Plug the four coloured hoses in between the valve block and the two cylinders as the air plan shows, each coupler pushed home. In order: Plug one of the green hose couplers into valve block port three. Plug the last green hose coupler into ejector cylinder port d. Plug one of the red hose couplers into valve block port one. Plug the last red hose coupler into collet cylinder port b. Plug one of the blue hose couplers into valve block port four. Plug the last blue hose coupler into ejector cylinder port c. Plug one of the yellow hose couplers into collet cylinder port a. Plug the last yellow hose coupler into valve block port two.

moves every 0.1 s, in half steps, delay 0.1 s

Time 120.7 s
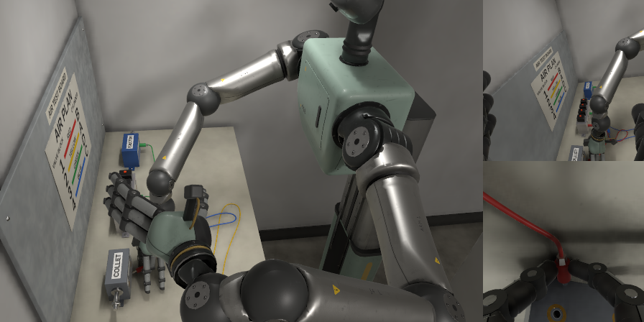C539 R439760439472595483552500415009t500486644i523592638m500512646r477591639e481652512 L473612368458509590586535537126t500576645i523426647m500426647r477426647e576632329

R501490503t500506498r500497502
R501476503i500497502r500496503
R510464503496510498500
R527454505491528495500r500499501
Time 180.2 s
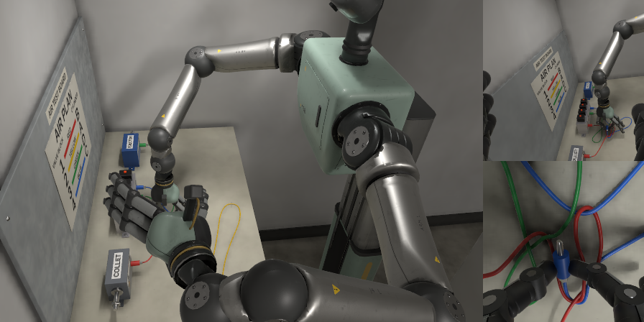C539 R451755486501599490599500512009t500485644i523585642m500511646r477580644e476638550 L473612368458509590586535537126t500576645i523426647m500426647r477426647e576632329

R506484541i500496502
R506488553
R505494559
R504498563i500497501
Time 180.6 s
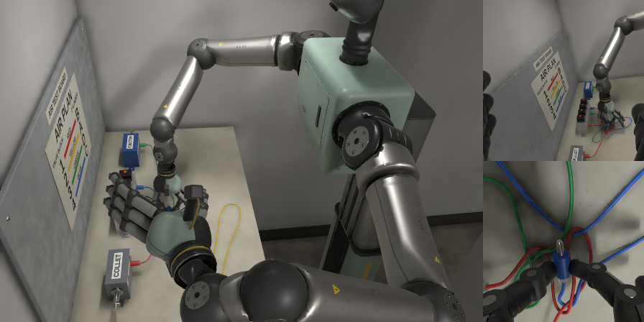C539 R452752496501599490599500512009t500485644i523582644m500511646r477578645e478635559 L473612368458509590586535537126t500576645i523426647m500426647r477426647e576632329

R503500564
R502500566e514490539
R502500566i500498501e516488540
R500500565e516492538
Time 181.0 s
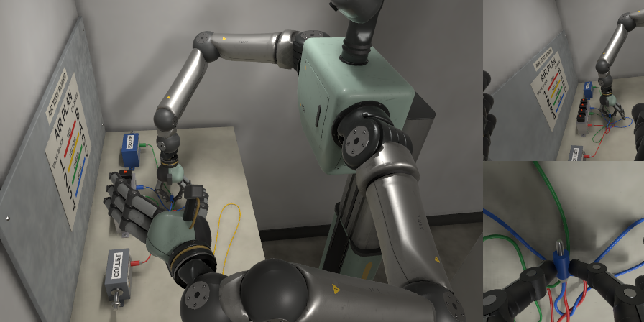C539 R452752511501599490599500512009t500485644i523579645m500511646r477578645e482633569 L473612368458509590586535537126t500576645i523426647m500426647r477426647e576631329

R497502566e517494536
R497502566
R497502566
R496500559
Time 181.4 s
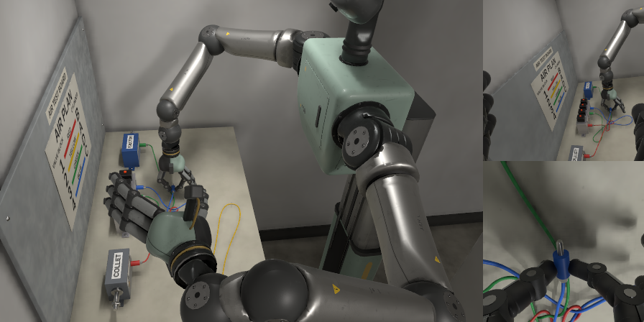C539 R451753524501599490599500512009t500485644i523578645m500511646r477578645e486632578 L473612368458509590586535537126t500576645i523426647m500426647r477426647e576632329

R497500553
R498500542
R499500533
R500500522
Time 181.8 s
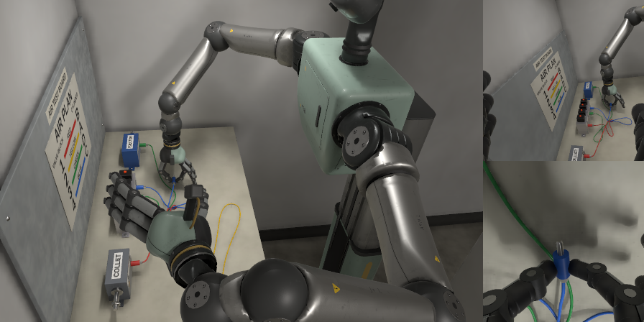C539 R450753534501599489599500512009t500485644i523578645m500511646r477578645e489631582 L474612368458509590586535537126t500576645i523426647m500426647r477426647e576632329

hold
hold
hold
hold
hold
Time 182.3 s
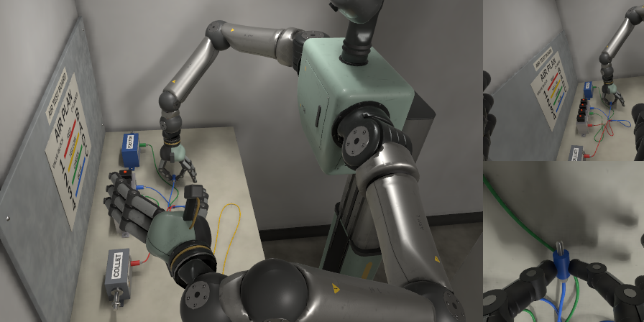C539 R450753535501599490599500512009t500485644i523578645m500511646r477578645e490631583 L473612368458509590586535537126t500576645i523426647m500426647r477426647e576632329

hold
hold
hold
hold
hold
hold
R501498503
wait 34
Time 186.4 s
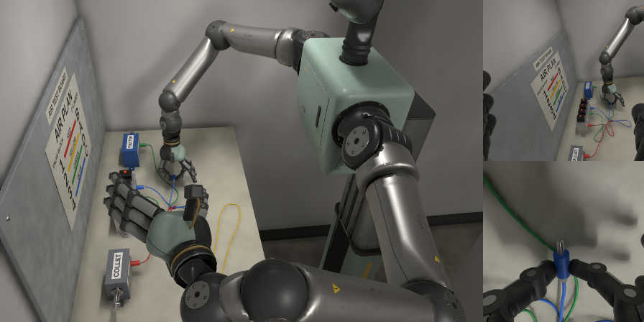C539 R450753535501599490599500512008t500485644i523578645m500511646r477578645e490631583 L473612368458509590586535537126t500576645i523426647m500426647r477426647e576632329

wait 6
R501498507
R500500513
R500500522
R499500529
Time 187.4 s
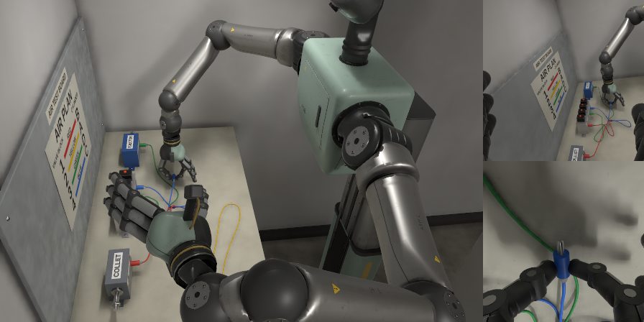C539 R450753537501599490599500512008t500485644i523578645m500511646r477578645e490631584 L473612368458509590586535537126t500576645i523426647m500426647r477426647e576632329

R498500535
R499500538
R498502539
R498502539
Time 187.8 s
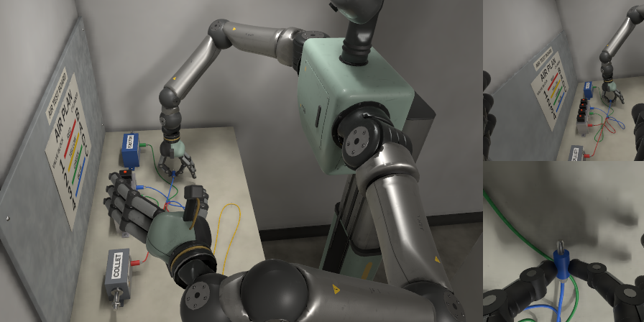C539 R449753544501599489599500512008t500485644i523578645m500511646r477578645e492631586 L474612368458509590586535537126t500576645i523426647m500426647r477426647e576632329

R498502539
R499500538
R498500535
R498500535e509508509
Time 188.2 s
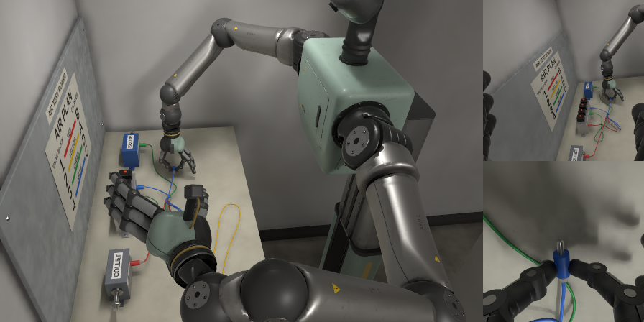C539 R448754551501599489599500512008t500485644i523578645m500511646r477578645e495631589 L473612368458509590586535537126t500576645i523426647m500426647r477426647e576632329

R498500530
R497500528
R499500520
R502500513
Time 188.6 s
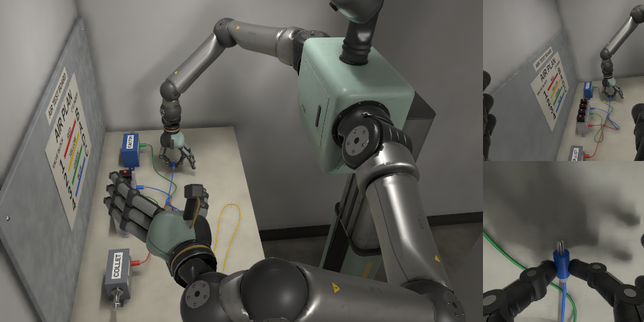C539 R447754557501599489599500512008t500485644i523578645m500511646r477577645e496632591 L473612368458509590586535537126t500576645i523426647m500426647r477426647e576631329

hold
R501498503
hold
hold
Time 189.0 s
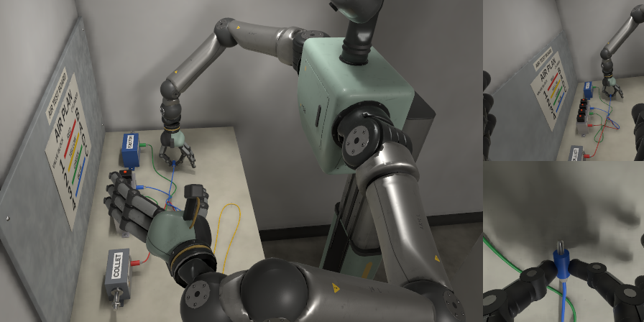C539 R447754558501599490599500512008t500485644i523578645m500511646r477577645e496632591 L473612368458509590586535537126t500576645i523426647m500426647r477426647e576631329

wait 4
R502500501
hold
hold
hold
R503498508500502500500
R503498515
R504500527
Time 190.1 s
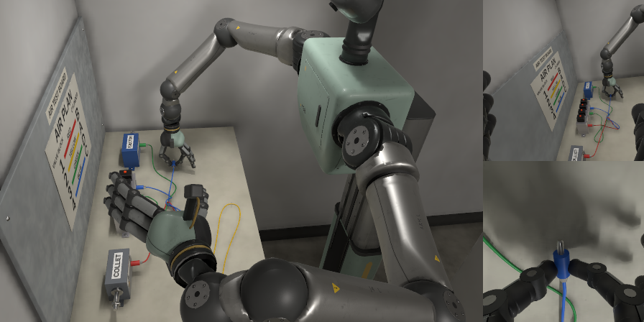C539 R447754559501599490599500511008t500485644i523578645m500511646r477578645e497632591 L473612368458509590586535537126t500576645i523426647m500426647r477426647e576631329

R505502539
R507502547501500498500
R507502551500500496500
R507504551500500496500
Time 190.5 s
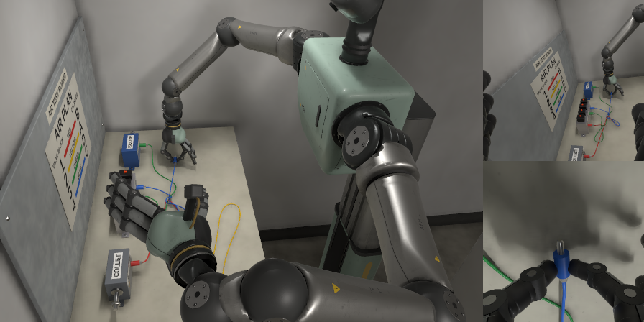C539 R448755567502599490599499511008t500485644i523578645m500511646r477578645e499632593 L474612368458509590586535537126t500576645i523426647m500426647r477426647e576631329

R509506552500500496500
R512506551502500496500e506514505
R511504548502500496500
R510504546500500496500
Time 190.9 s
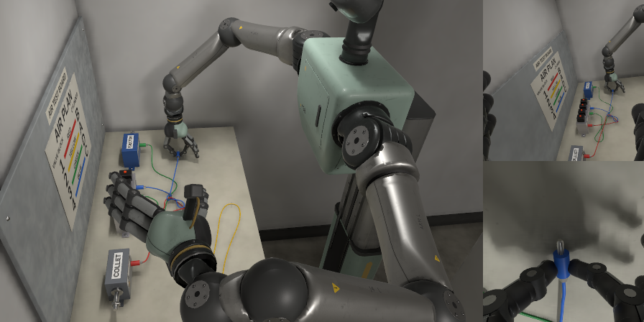C539 R449756578505599490599496511008t500485644i523578645m500511646r477577645e501634595 L473612368458509590586535537126t500576645i523426647m500426647r477426647e576632329

R509504539500500496500
R508506531
R507506522
R506506510
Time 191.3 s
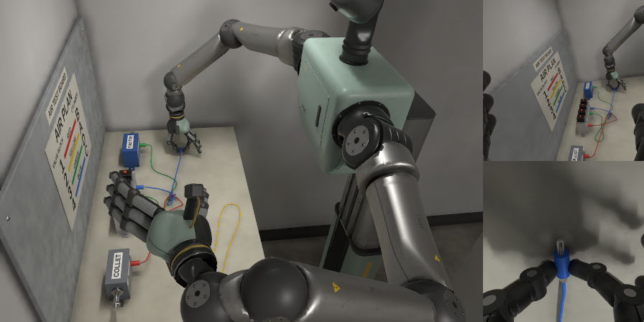C539 R451758586508599490599493511008t500486644i523578645m500511646r477577645e501635595 L473612369458510590586535537126t500576645i523426647m500426647r477426647e576631329

R505506498
R504504488
R504504484
R505504487
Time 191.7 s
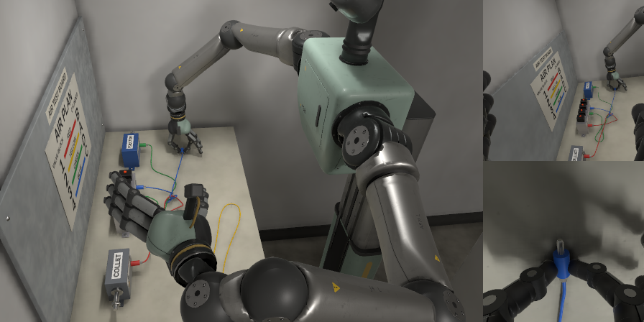C539 R451759585508599490599493511008t500486644i523578645m500511646r477577645e501635595 L474612369458510590586535537126t500576645i523426647m500426647r477426647e576631329

R503502490
R503500495
hold
hold
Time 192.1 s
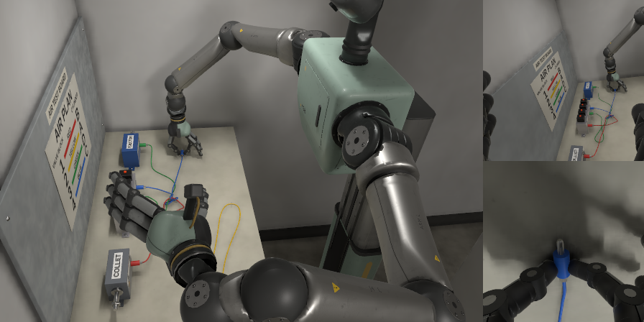C539 R452760583508599490599493511008t500486644i523578645m500511646r477577645e501636595 L473612368458510590586535537126t500576645i523426647m500426647r477426647e576631329

hold
Rt500507497m500488495
Rt500499500m500499500
Rm500501500
hold
Rt500499500m500500499
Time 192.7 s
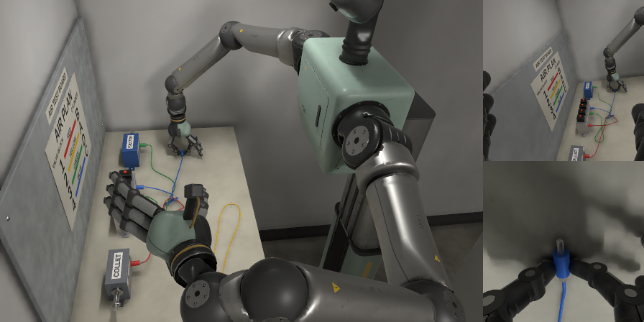C539 R452760583508599490599493511012t500484645i523578645m500513647r477577645e501636595 L473612369458510590586535537126t500576645i523426647m500426647r477426647e576631329

Rm500501500
Rt500495500i500502499m500505500r500502499
Rt500494500i500513493m500507500r500512494
Rt500496500i500516491m500505500r500517491
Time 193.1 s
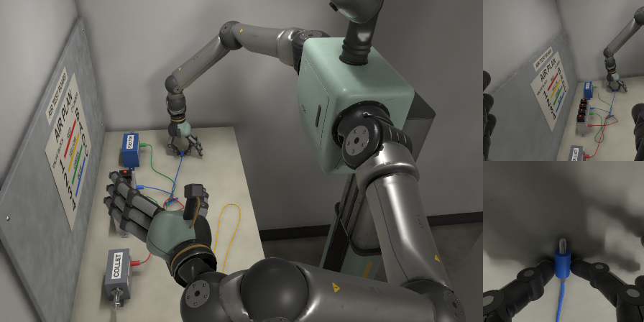C539 R452760583508599490599493511020t500480645i523581644m500517647r477581643e501636595 L473612369458510590586535537126t500576645i523426647m500426647r477426647e576631329

Ri500516490r500514492
Ri500513491r500513491
Ri500509493r500509493
Ri500506495r500507494
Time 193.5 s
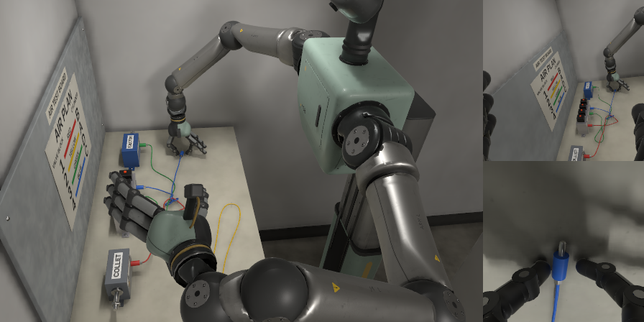C539 R452760583508599490599493511024t500479645i523599633m500520647r477598634e501636595 L473612369458510590586535537126t500576645i523426647m500426647r477426647e576631329

R502498501
R502496501
R502492501i500502498r500503497
R502492501500508500500r500503497
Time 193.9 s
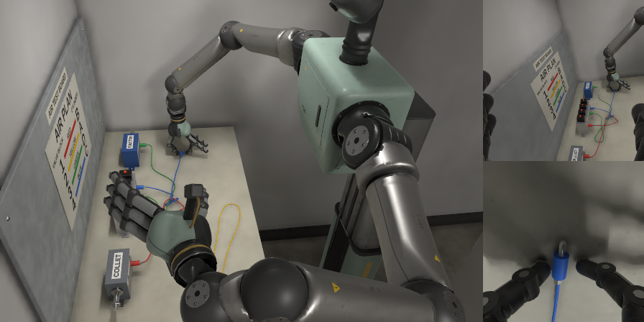C539 R452759583508599490599493511024t500478645i523601630m500520647r477600631e501635595 L473612369458510590586535537126t500576645i523426647m500426647r477426647e576631329

R502492501500524500500
R504492500499540502500i500502498
R504492500497554501500
R505492503497560501500
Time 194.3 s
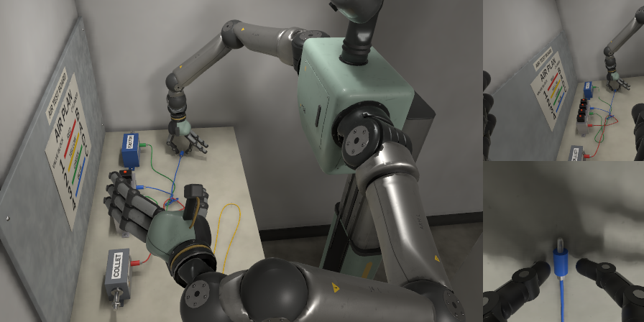C539 R452758583505599488598493483024t500478645i523601631m500520647r477600631e505635598 L473612368458509590586535537126t500576645i523426647m500426647r477426647e576631329

R504492502498562504500
R503492499498562504500
R503492499499562502500
R503492499499562502500
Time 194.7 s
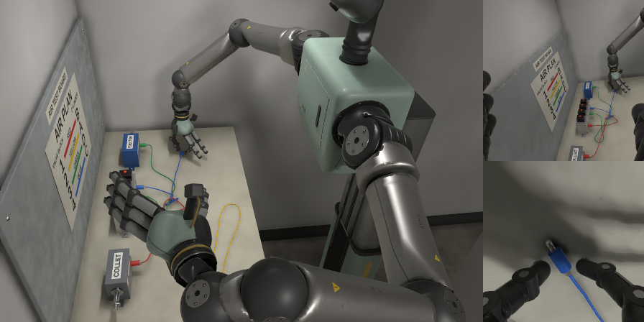C539 R452756583498599487583494444024t500478645i523601631m500520647r477600631e511636603 L474612369458510590586535537126t500576645i523426647m500426647r477426647e576631329

R503492499498562504500e516496513
R504492500500562504500
R501490498501562503500
R503492499499562502500i500503497
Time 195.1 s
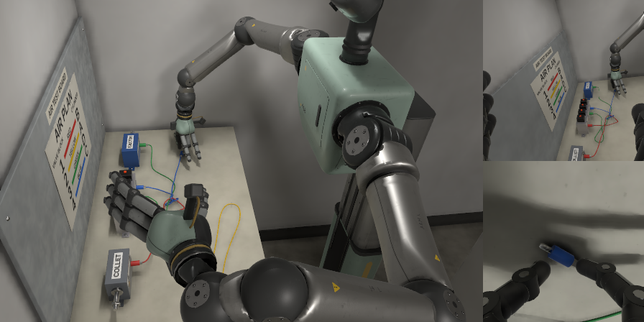C539 R452755583490599490548496412024t500478645i523601631m500520647r477600631e515635606 L474612369458510590586535537126t500576645i523426647m500426647r477426647e576631329

R503492499501562503500
R504492500501564503500
R501492498501564503500
R502494496501562503500
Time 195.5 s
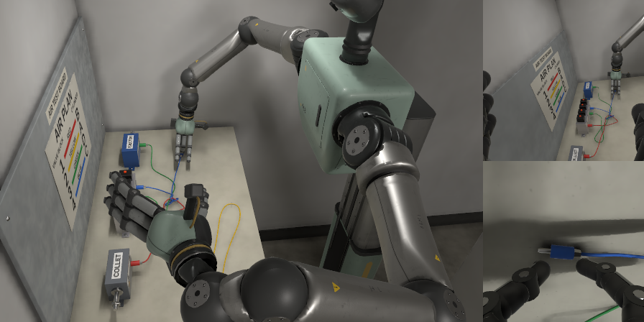C539 R452753583485599497502497400024t500478645i523601631m500520647r477600631e518635607 L474612369458510590586535537126t500576645i523426647m500426647r477426647e576631329

R501494494501562503500
R503496495502562501500
R502500496502562501500e481504488
R500504496502562501500
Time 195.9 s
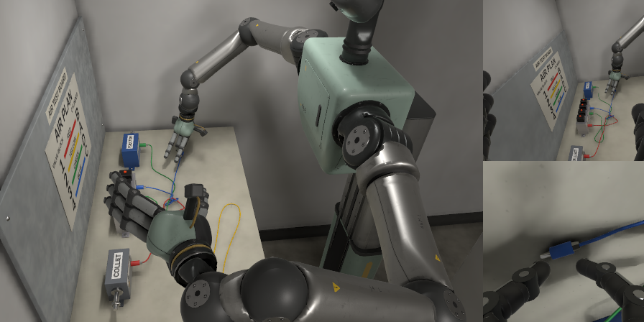C539 R452753582485599505456498410024t500478645i523601631m500520647r477600631e516636606 L474612369458510590586535537126t500576645i523426647m500426647r477426647e576631329

R500504496502564501500
R504506497502564501500
R500506500502564501500
R501506498502562501500
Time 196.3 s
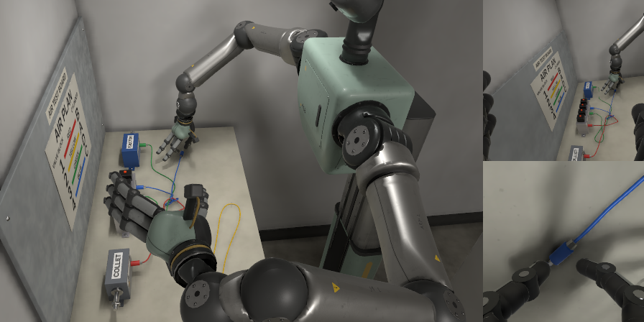C539 R452754581489598513419499441024t500478645i523601631m500520647r477600631e512640602 L473612368458510590586535537126t500576645i523426647m500426647r477426647e576631329

R500504500503562499500
R500502500503556499500
R501502498501544498500
R502500501500526500500
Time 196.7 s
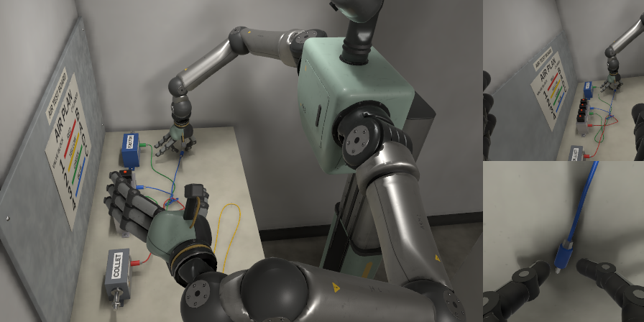C539 R452755581496598519402500481024t500478645i523601631m500520647r477600631e507643598 L473612368458510590586535537126t500576645i523426647m500426647r477426647e576631329

R502498501500510500500
hold
R502498501
Re493494496
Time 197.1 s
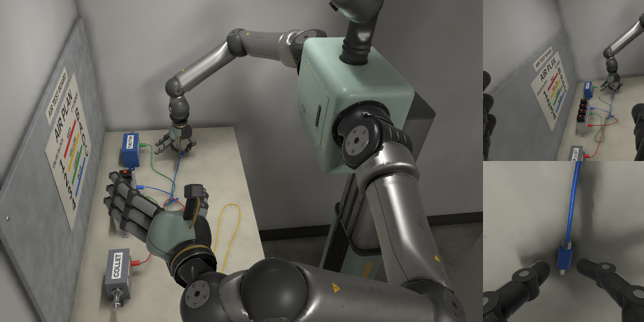C539 R452755581498598519401500489024t500478645i523601631m500520647r477600631e507643598 L474612369458509590586535537126t500576645i523426647m500426647r477426647e576631329

hold
hold
hold
R503502499500504500500
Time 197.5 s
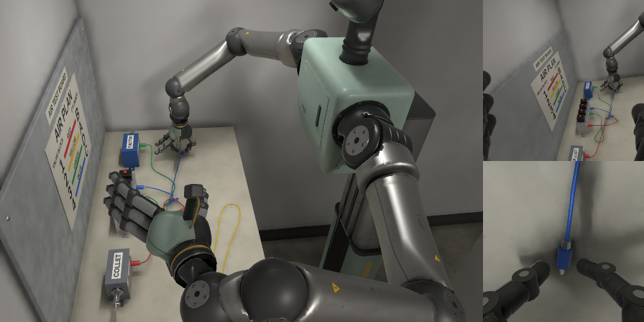C539 R452755581498598519401500489024t500478645i523601631m500520647r477600631e506642598 L473612368458509590586535537126t500576645i523426647m500426647r477426647e576631329

R501506498500512500500
R500508496500516500500
R498508495501514503500
R500508496501514503500
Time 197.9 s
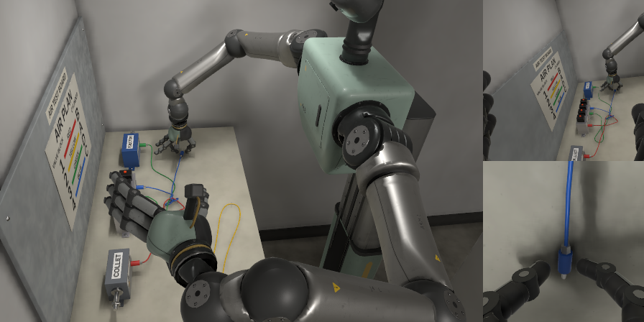C539 R451757580499598519400500498024t500478645i523601631m500520647r477600631e505644596 L473612368458510590586535537126t500576645i523426647m500426647r477426647e576631329

R501510498500512500500
R503510499
R502510501
R502510501
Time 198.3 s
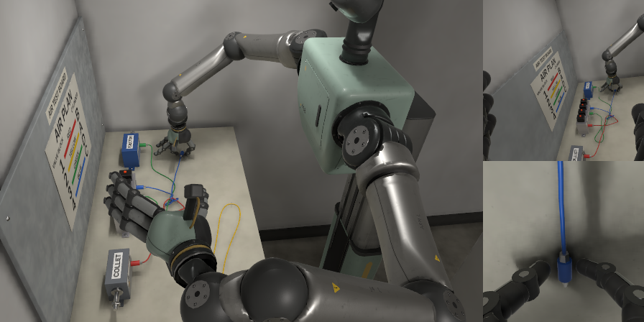C539 R451760580501598519400500504024t500478645i523601631m500520647r477600631e504646594 L474612368458509590586535537126t500576645i523426647m500426647r477426647e576631329

R502508501
R504508502
R502498501
R502498501t500500501
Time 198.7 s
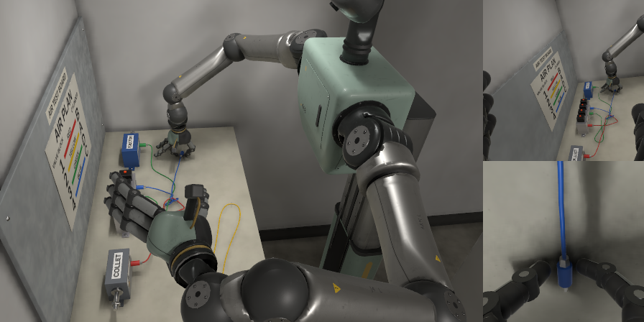C539 R451760579501598519400500503024t500479644i523601631m500520647r477600631e504646594 L474612368458509590586535537126t500576645i523426647m500426647r477426647e576631329

hold
hold
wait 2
Rt500502500i500502498m500498500r500502498
Rt500506500m500495500
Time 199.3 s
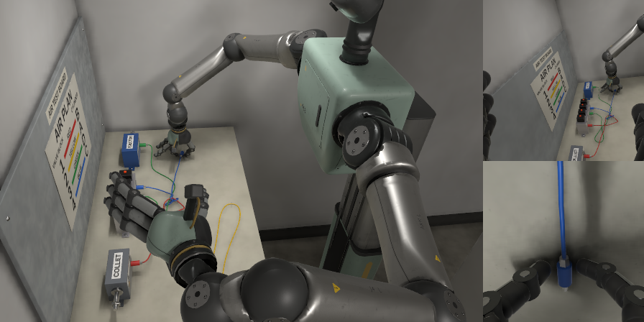C539 R451760579500598519400500504023t500479645i523600631m500519647r477600632e504646594 L474612368458509590586535537126t500576645i523426647m500426647r477426647e576631329

hold
Rt500506500m500495500r500503497
Rt500506500m500495500
Rt500506500m500495500
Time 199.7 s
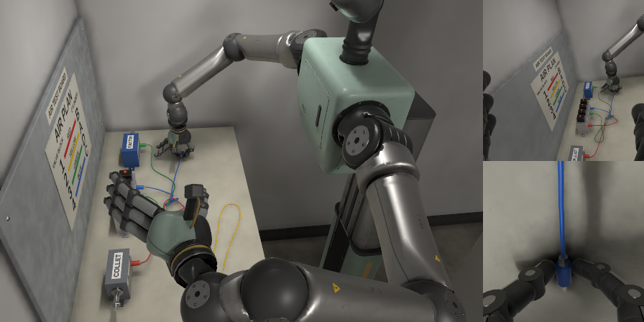C539 R451760580501598519400500503012t500485645i523600632m500514647r477599632e504646594 L474612368458509590586535537126t500576645i523426647m500426647r477426647e576631329

Rt500503499m500496499
Rt500507496i500500499m500487494r500501499
Rt500512494i500497502m500479490r500498501
Rt500514493i500495504m500478489r500495504
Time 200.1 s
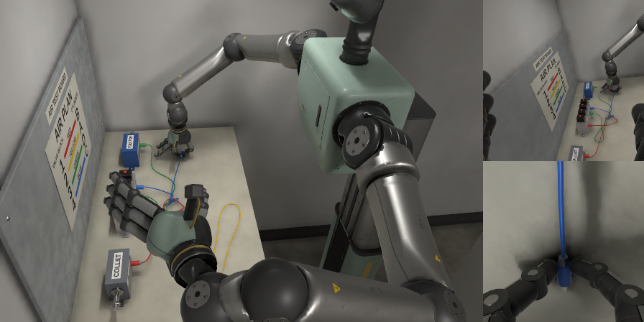C539 R451760580500598519400500503009t500486645i523597634m500513646r477597634e504646594 L473612368458509590586535537126t500576645i523426647m500426647r477426647e576631329

Rt500515493i500495504m500478489r500495504
R504498502t500514494i500497502r500496503
R504490502i500498502
R502482501500498500500i500498501r500498501
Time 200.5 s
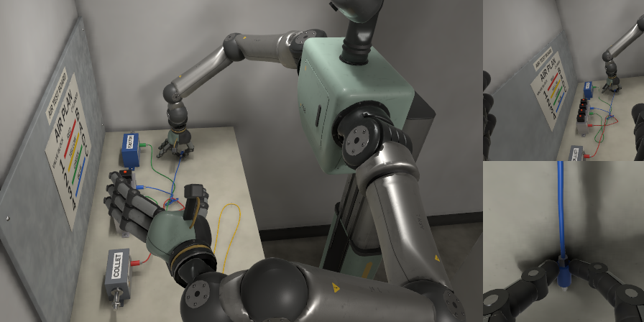C539 R451760580501598519400500503008t500487644i523591639m500512646r477591639e504646594 L473612368458509590586535537126t500576645i523426647m500426647r477426647e576631329

R500470500499486502500
R496460498499472502500
R489460494501458503500i500502499r500496502
R482466491501448503500r500495503
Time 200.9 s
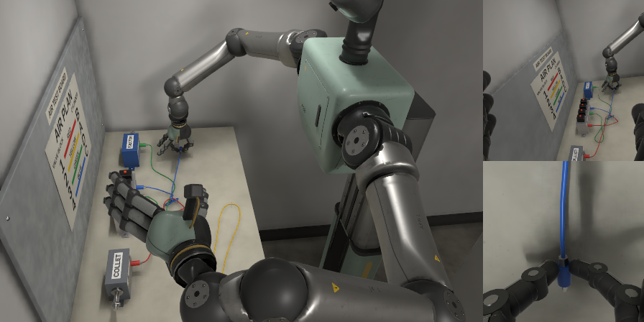C539 R450752579495598519401498483008t500487644i523585642m500512646r477588640e507642598 L474612369458509590586535537126t500576645i523426647m500426647r477426647e576631329

R475474487499444502500r500494503
R468480483498444504500
R465488484498444504500r500496502
R463492485498444504500r500496502
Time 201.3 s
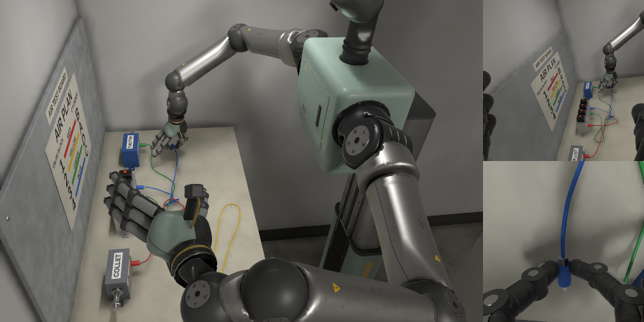C539 R442748575485598513420496440008t500487644i523588640m500512646r477582644e507639599 L473612368458509590586535537126t500576645i523426647m500426647r477426647e576631329

R463496485496444503500e487494491
R463496485496442503500e483494489
R463500485498444504500e482500486
R462506487499444502500e481502484
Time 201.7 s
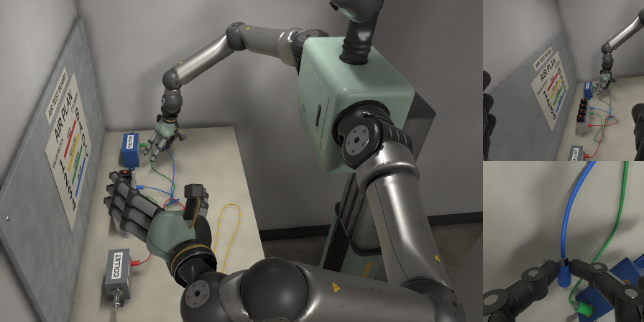C539 R434748572480598504448493415008t500487644i523588640m500512646r477579645e505638598 L474612369458509590586535537126t500576645i523426647m500426647r477426647e576631329

R463510490497444501500
R465512493496444500500
R467512494496442503500
R471510496496444503500
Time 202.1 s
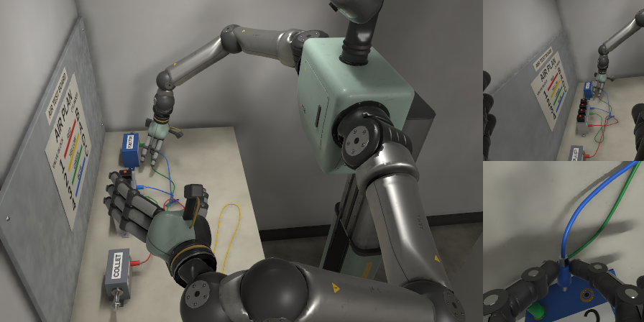C539 R426751569480598493489491401008t500487644i523588640m500512646r477579645e500639593 L473612368458510590586535537126t500576645i523426647m500426647r477426647e576631329

R480506499497456501500
R488502501498468499500
R496500500500484500500
hold
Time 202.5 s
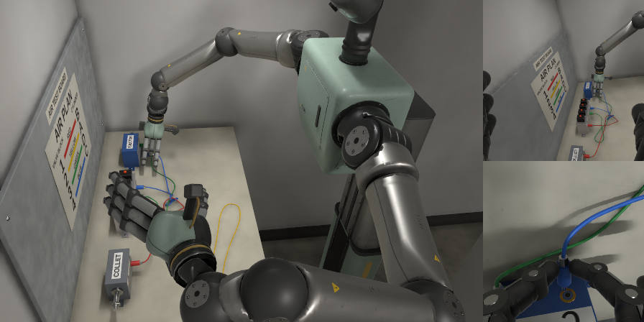C539 R422752569483598487514489402008t500487644i523588640m500512646r477579645e497640590 L473612368458510590586535537126t500576645i523426647m500426647r477426647e576632329

hold
hold
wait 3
R500500500
hold
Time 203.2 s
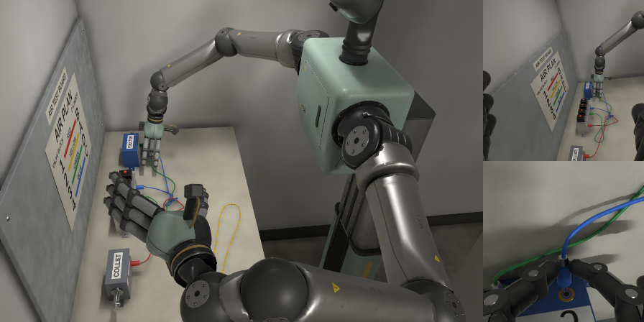C539 R422752569483598487514490402008t500487644i523588640m500512646r477579645e497640589 L473612368458509590586535537126t500576645i523426647m500426647r477426647e576632329

R500498500500498500500
R498498499
R494498499
R494498499
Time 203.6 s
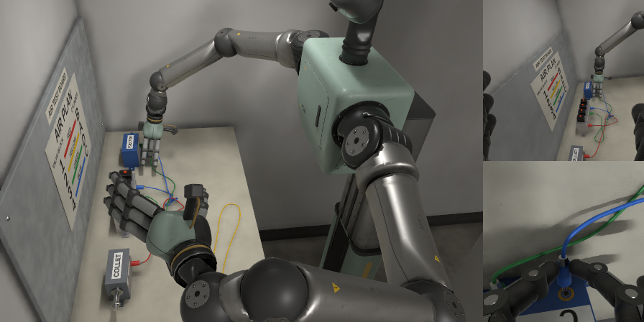C539 R421752569483598487515490402008t500487644i523588640m500512646r477579645e496640588 L474612368458509590586535537126t500576645i523426647m500426647r477426647e576632329

R496498500
R497498501
R497498501
R497498501
